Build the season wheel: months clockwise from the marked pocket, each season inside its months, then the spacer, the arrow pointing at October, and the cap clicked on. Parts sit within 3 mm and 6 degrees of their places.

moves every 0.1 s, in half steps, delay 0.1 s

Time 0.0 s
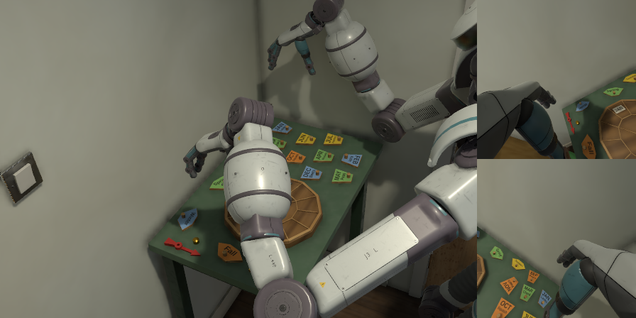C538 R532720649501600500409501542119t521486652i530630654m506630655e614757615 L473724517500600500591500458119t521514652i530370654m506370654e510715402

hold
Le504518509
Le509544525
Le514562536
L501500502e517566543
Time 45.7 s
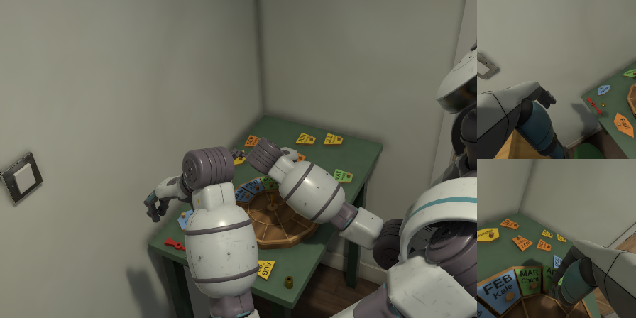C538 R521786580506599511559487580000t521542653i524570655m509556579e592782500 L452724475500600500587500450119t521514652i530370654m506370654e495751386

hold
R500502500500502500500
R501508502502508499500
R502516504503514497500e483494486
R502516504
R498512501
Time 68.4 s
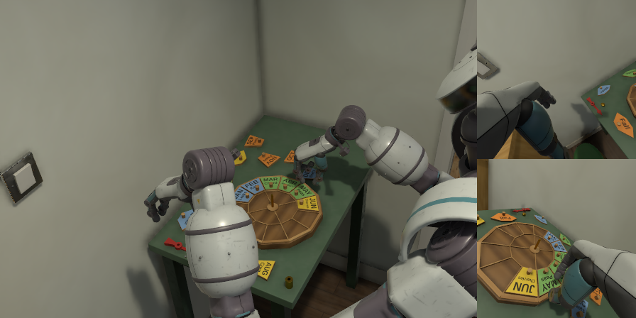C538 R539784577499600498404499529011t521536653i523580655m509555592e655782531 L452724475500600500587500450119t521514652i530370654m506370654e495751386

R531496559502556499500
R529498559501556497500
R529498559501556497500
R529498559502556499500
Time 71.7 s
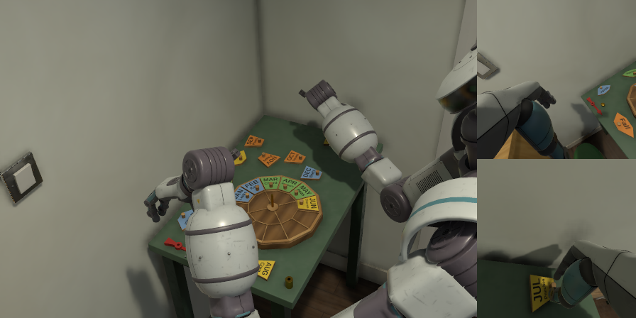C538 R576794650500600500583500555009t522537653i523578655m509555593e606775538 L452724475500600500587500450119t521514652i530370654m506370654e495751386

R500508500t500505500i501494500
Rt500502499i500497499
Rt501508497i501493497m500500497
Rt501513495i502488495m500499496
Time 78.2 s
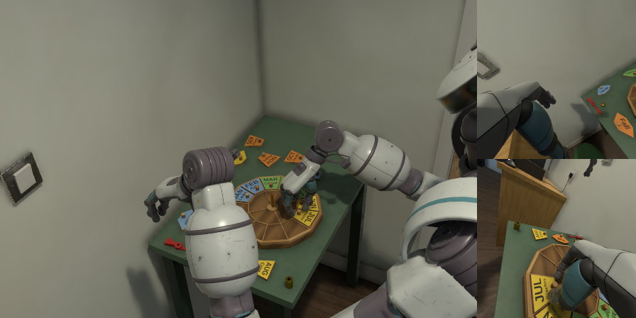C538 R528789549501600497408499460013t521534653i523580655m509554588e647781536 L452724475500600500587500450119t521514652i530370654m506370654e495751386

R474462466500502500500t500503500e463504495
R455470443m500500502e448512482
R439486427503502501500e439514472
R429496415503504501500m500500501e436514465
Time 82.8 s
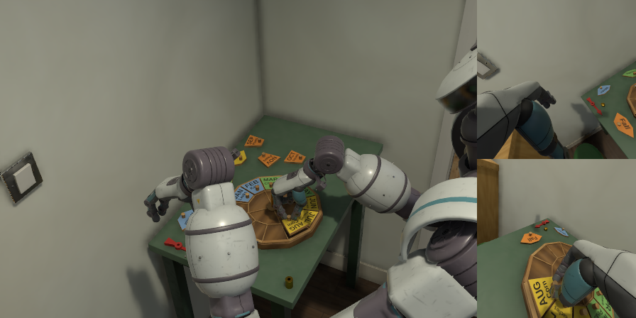C538 R520787540501600493406503533000t521543652i525571654m509556578e641787520 L452724475500600500587500450119t521514652i530370654m506370654e495751386

hold
hold
hold
R500508500499506498500
R501514502499510498500
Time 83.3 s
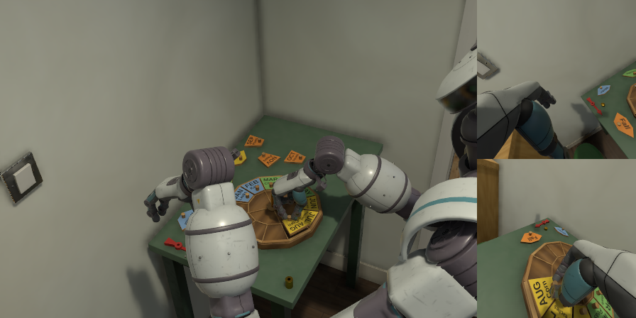C538 R521787540501600493406504533000t521543652i525571654m509556578e642787520 L452724475500600500587500450119t521514652i530370654m506370654e495751386

R500514500
R500510500
R499506503
R498504505502500499500
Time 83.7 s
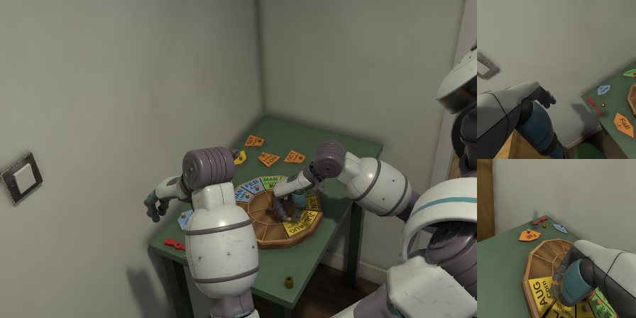C538 R521790540502600492407504537000t521543652i525571654m509556578e642788518 L452724475500600500587500450119t521514652i530370654m506370654e495751386

R496502506505500502500
R498502501506500504500t502509497i501491497
R501502497509500505500t501503499i501497499
R502502495510500507500t500499500i500501500
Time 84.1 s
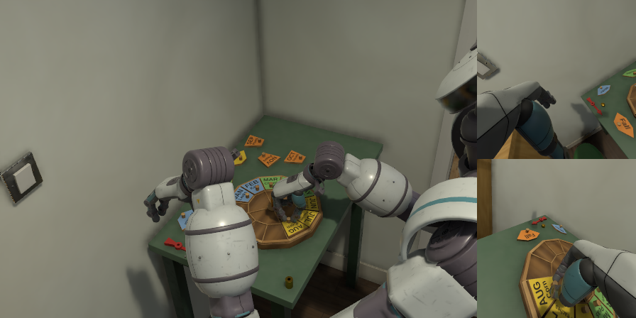C538 R520790541500600496407502537001t521542652i524571654m509556578e643788518 L452724475500600500587499450119t521514652i530370654m506370654e495751386

R503504497
Ri500501500
Rt500499500
Rt500497500i500502500
R500500500t500495500i499504500
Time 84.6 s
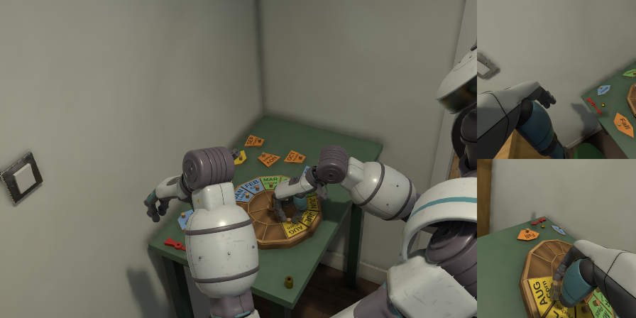C538 R521791541498600499407498537004t521541652i525573655m509556578e646788517 L452724475500600500587500450119t521514652i530370654m506370654e495751386

Rt500495500i499503500
R500496500t500496500
R499482503t500499500
R497464512500504500500t500501500i500502500m500500502
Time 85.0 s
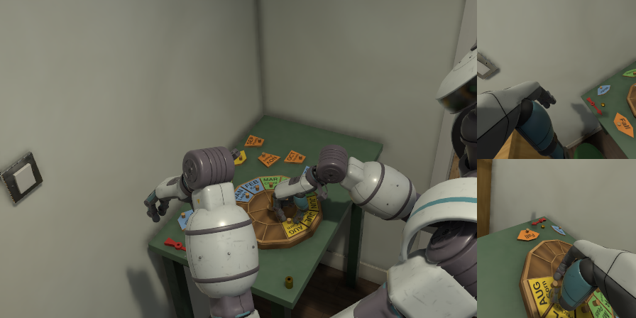C538 R521790541498600499407498537010t521536652i524576655m509556578e646788517 L452724475500600500587500450119t521514652i530370654m506370654e495751386

R494448536500512500500m500497506
R490442561500518500500t500501501i499502500m500498510
R486448587499524498500m500500505
R484462601501530497500m500500503
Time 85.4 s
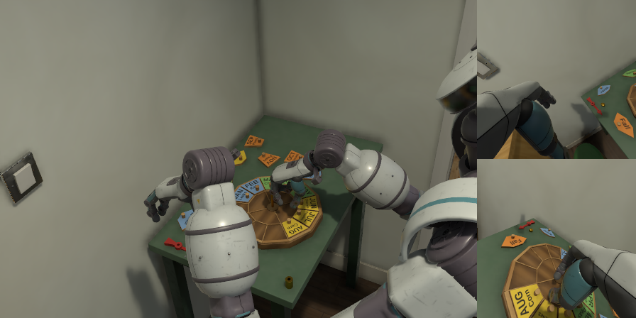C538 R519779550497600500411498546009t521537653i523579655m509554586e639787521 L452724475500600500587500450119t521514652i530370654m506370654e495751386

R481476609502532499500i500501500m500500503
R481484609502530499500m500500503
R482488611502530499500m500500503
R483492613500530500500m500500503
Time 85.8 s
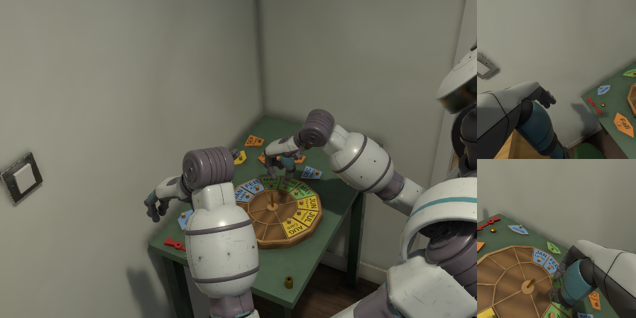C538 R515774573499600500423499564010t521537653i523580655m509554589e628784529 L452724475500600500587500450119t521514652i530370654m506370654e495751386

R481498614500530500500
R481500614502530499500m500501502
R480500612504530498500
R480500612504530498500m500500501
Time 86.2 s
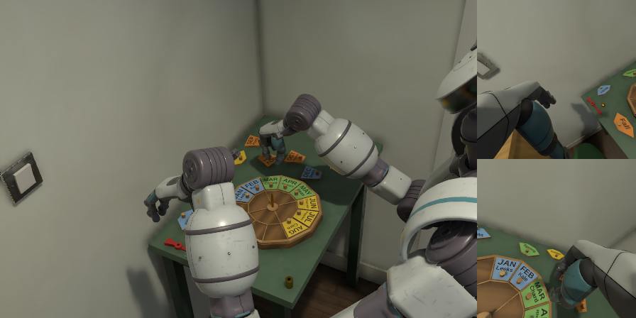C538 R511773597499600499439500579010t521537653i523580655m509554592e618779536 L452724475500600500587500450119t521514652i530370654m506370654e495751386

R480502612503532501500
R483504613503532501500
R483508613502530499500
R481512614502530499500
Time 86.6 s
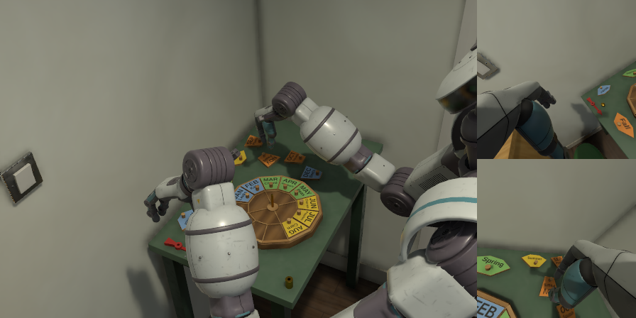C538 R508774621499600499459501591010t521537653i523580655m509554593e607772543 L452724475500600500587500450119t521514652i530370654m506370654e495751386

R480520612502530499500
R481528609504530500500
R484542601504530500500
R486552587503526501500
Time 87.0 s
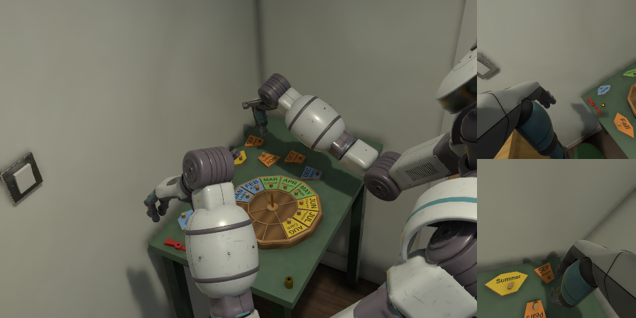C538 R504778644500600499480501598010t521537653i523580655m509554593e595763551 L452724475500600500587500450119t521514652i530370654m506370654e495751386

R489554560503518501500
R495548533504510500500
R499538512
R500522504
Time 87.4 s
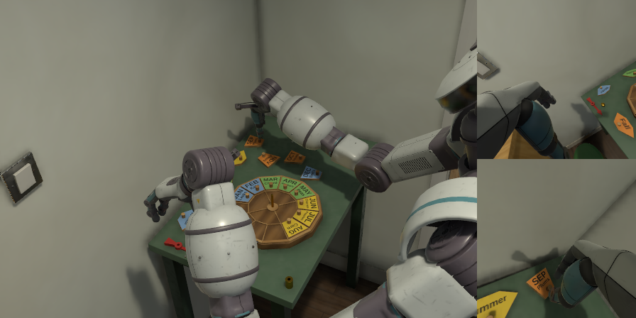C538 R502788655500600499491501600010t521537653i523580655m509554593e589757554 L452724475500600500587500450119t521514652i530370654m506370654e495751386

hold
hold
hold
hold
hold
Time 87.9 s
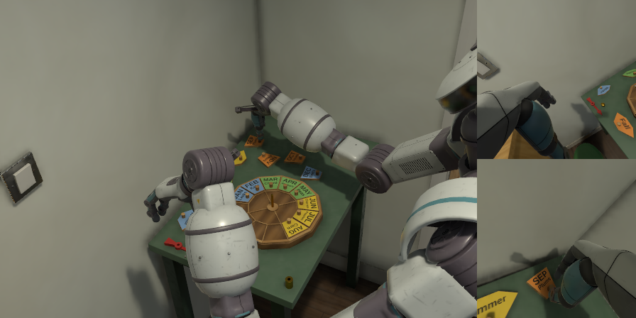C538 R502791656500600500491500600010t521537653i523580655m509554593e589757554 L452724475500600500587500450119t521514652i530370654m506370654e495751386

R502514499499500498500
R502526499t500502500i500499500
R502528499t500506500i500495500
R500522500
R500514500t500505500i500495500
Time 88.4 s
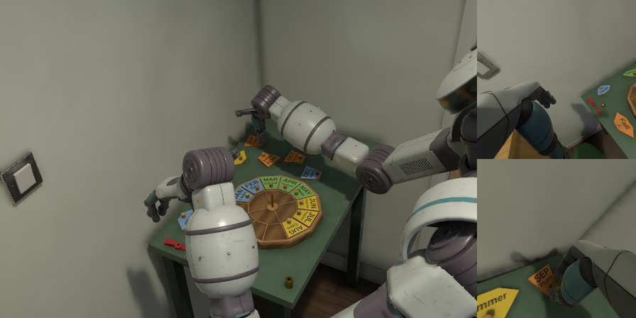C538 R502795656501600500491500600007t521539653i523578655m509554593e590758553 L452724475500600500587499450119t521514652i530370654m506370654e495751386

R500508500t500505500i500495500
Rt500502500i501495500
Rt501503499i501497499
R500504500t501509497i501492497m500500497
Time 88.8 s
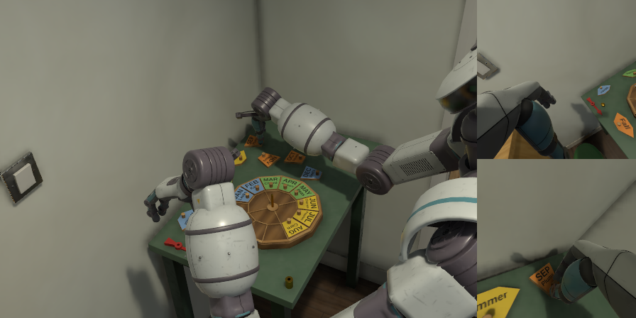C538 R502796656500600500491500600000t521543654i524574656m509554593e590758553 L452724475500600500587500450119t521514652i530370654m506370654e495751386

Rt501514495i502487495m500499496
R500500500t501514495m500499496
R499488498t501514496i502487496m500500496
R500470496500496500500m500500496
R502442484500486500500t502514496m500500496
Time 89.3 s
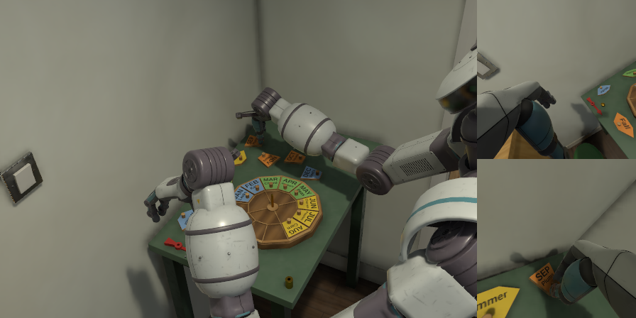C538 R502796656501600500491500600000t521545653i524573655m509553589e590758553 L452724475500600500587500450119t521514652i530370654m506370654e495751386

R505424467500476500500m500500496e529510507
R506422440501464502500
R506434421499456503500i502486495m500500496
R506452405499452503500
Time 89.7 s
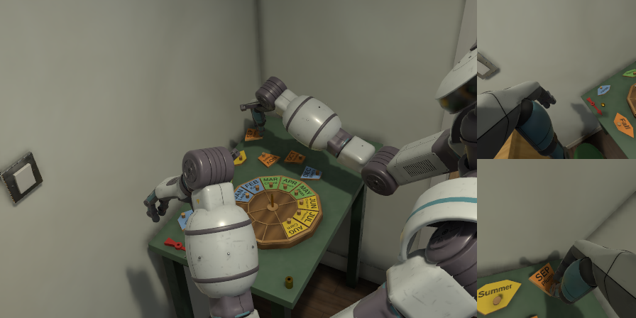C538 R503782649500600501475499597000t521545653i524573655m509554583e595761554 L452724475500600500587499450119t521514652i530370654m506370654e495751386

R507462398499452503500
R507476394497452503500m500501498
R506482392497452503500
R506488390496452502500
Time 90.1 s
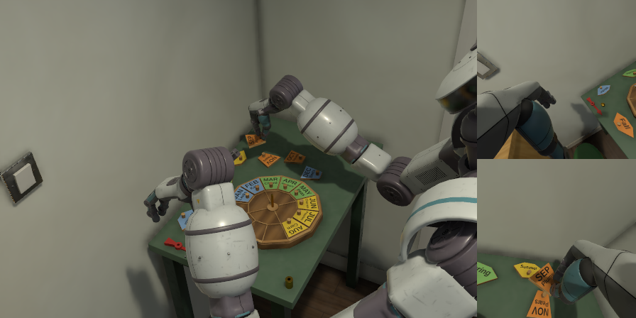C538 R504773628497600501444498583000t521545653i524573655m509554580e606768549 L452724475500600500587499450119t521514652i530370654m506370654e495751386

R507494389496452502500
R507498389496452502500
R506502390497452503500
R506500390495452504500
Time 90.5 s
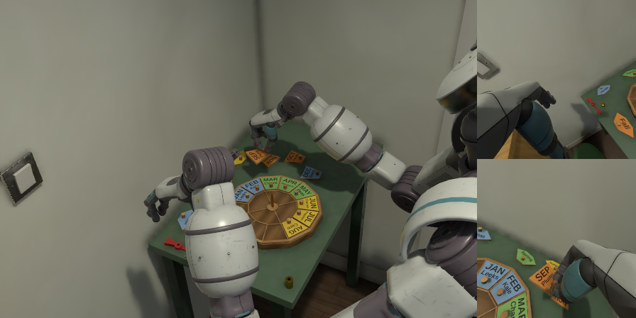C538 R505772607496600500421497562000t521545653i524573655m509555579e616774545 L452724475500600500587499450119t521514652i530370654m506370654e495751386

R506502390495452502500
R506502390495452502500
R506504390496452502500
R506506390496452500500
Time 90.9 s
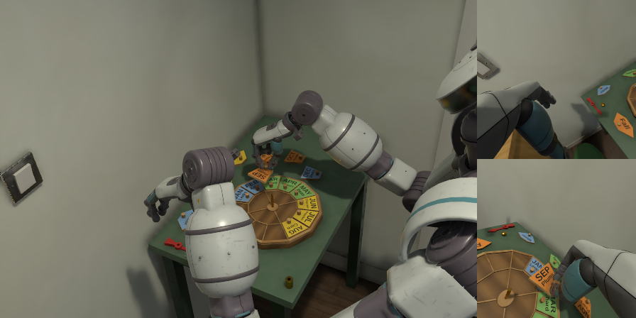C538 R506772581494600497404495527000t521545653i524573655m509555579e624777542 L452724475500600500587500450119t521514652i530370654m506370654e495751386

R504510391494452501500
R505516393494452501500e509508485
R505522393494452501500e507510482
R504530395496452500500e505510482
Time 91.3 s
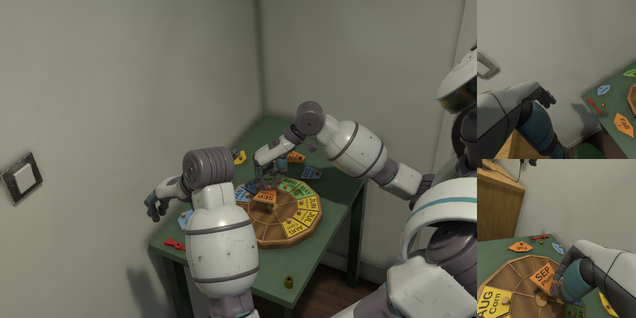C538 R507774558496600493400495493000t521545653i524573655m509555579e628778540 L452724475500600500587499450119t521514652i530370654m506370654e495751386

R504542406496458500500
R501548434496470500500
R501544462496484502500
R500532485498492501500
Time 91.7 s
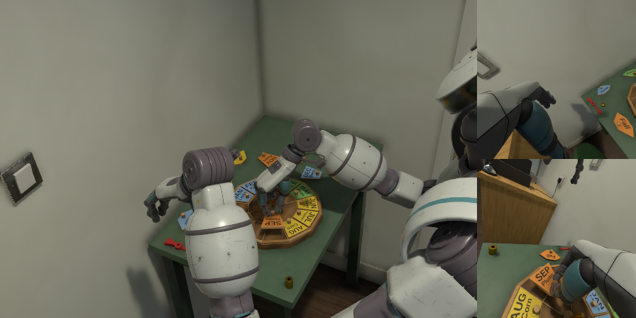C538 R508780540498600491406495467000t521545653i524573655m509555579e629780537 L452724475500600500587499450119t521514652i530370654m506370654e495751386

R500524496
hold
hold
hold
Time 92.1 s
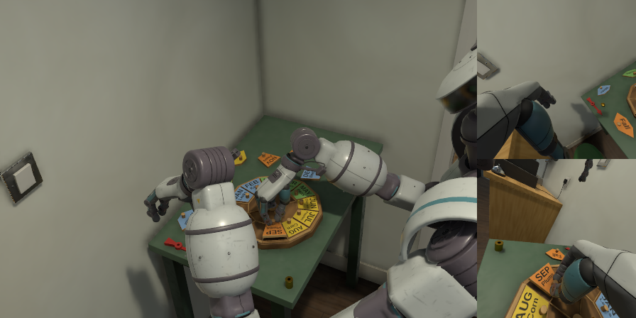C538 R508787537498599490408494462000t521545653i524573655m509555579e631781535 L452724475500600500587500450119t521514652i530370654m506370654e495751386

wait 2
R502506499499502498500
R504512500498504496500
R503516501500504496500
R501512502
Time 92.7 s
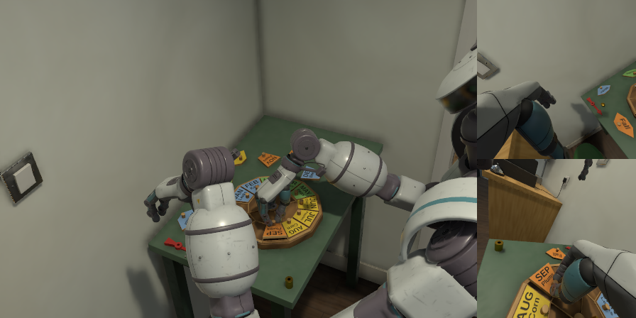C538 R509787537499599489407495463000t521545653i524573655m509555579e631781535 L452724475500600500587500450119t521514652i530370654m506370654e495751386

R500506504
R501502506
R500500504504500500500
R501502502509500500500t502510497i501490497m500501500
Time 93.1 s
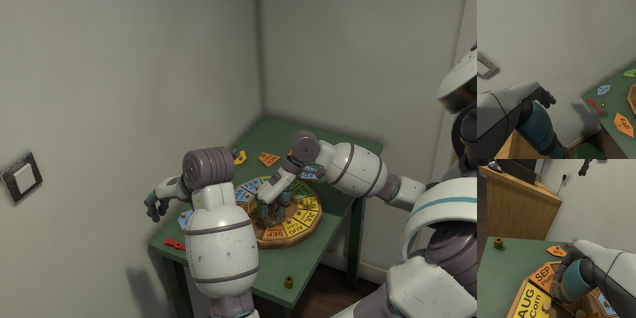C538 R509790538500599489407496464000t521545653i524573655m509555579e632781535 L452724475500600500587500450119t521514652i530370654m506370654e495751386

R499502498511500500500t501503499i501497499m500501500
R500504496511500500500t500499500i500501500m500499500
Rm500499500
Rt500499500
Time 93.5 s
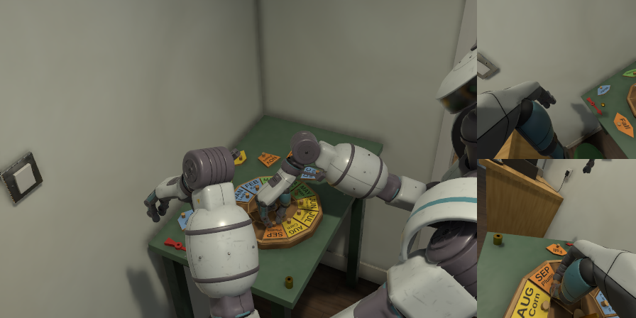C538 R509790538500600496407499464001t521544653i524574655m509555579e632781536 L452724475500600500587500450119t521514652i530370654m506370654e495751386

R500500500i500501500
Rt500497500i499503500
Rt500493500i499506500m500500502
Rt500492500i499504500m500500505
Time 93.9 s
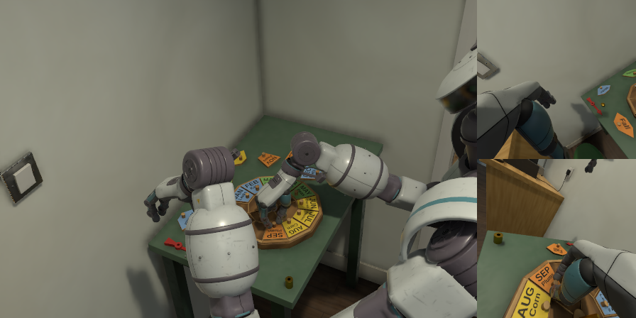C538 R509790538500600497407499464003t521542653i524576655m509555579e632781535 L452724475500600500587500450119t521514652i530370654m506370654e495751386

Rt501496500
R500494500m500500509
R502480504t500501500
R506462517500508500500t500501500m500501505e492496506
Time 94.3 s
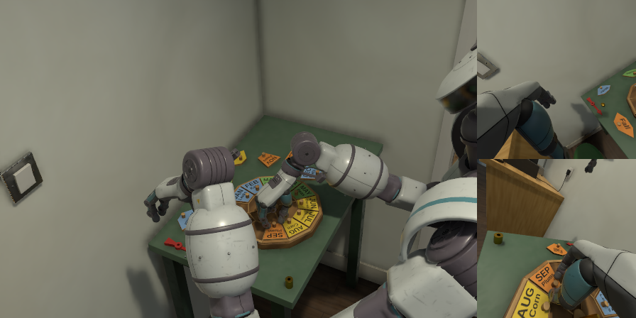C538 R509790538500600497407499464011t521536653i523580655m509554585e632781536 L452724475500600500587500450119t521514652i530370654m506370654e495751386

R514450542500520500500m500500503e498496510
R524448568500530500500e508494514
R530458592502540499500m499500502e517494514
R532472602502546499500e522496510
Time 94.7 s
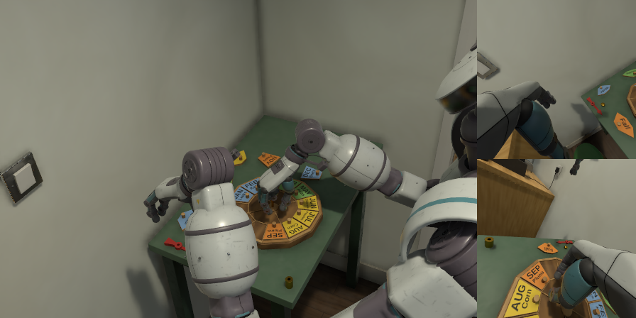C538 R511782544500600497404499473010t521537653i523580655m509554591e632780538 L452724475500600500587499450119t521514652i530370654m506370654e495751386

R534484605502548499500m500500501e523498507
R535490607502548499500e520498504
R535494607502548499500
R535498607502548499500
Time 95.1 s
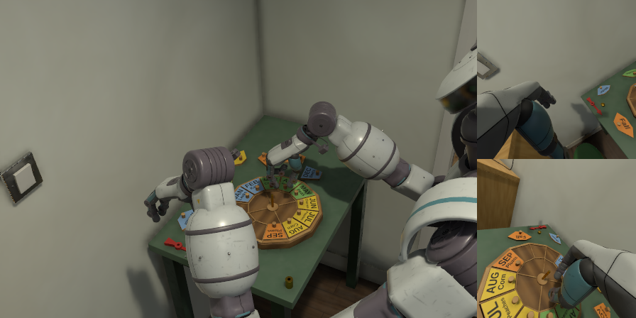C538 R519776568499600498400499510010t521537653i523580655m509554593e636779539 L452724475500600500587500450119t521514652i530370654m506370654e495751386

R536502609502548499500
R535504607502548499500
R535508607504548498500e495500502
R533512608503548497500
